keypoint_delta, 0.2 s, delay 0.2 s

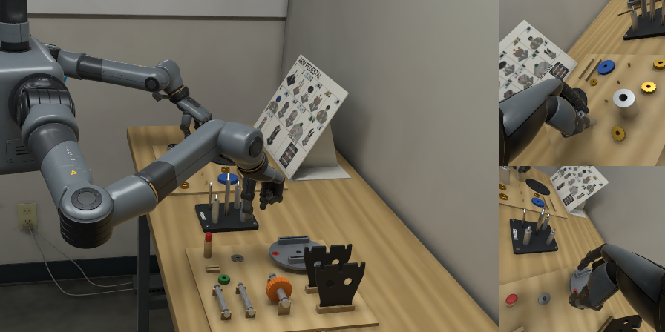R 67 729 1482, -1 100 0, 60 1 80, 32, tips 17 13 123, 26 79 125, 6 44 75, -13 40 67. L -108 798 2049, 0 100 0, -98 0 20, 6, tips 17 -33 123, 24 -55 125, 6 -55 125, -13 -40 62. Base. Camera 1723, 2 39 92, 100 -6 0

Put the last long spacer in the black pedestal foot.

R500500500502500504497500496t500500500i500500500m500500500 L500463496506499501495499503t502486496i499509497m500507497r500499495 B500500500
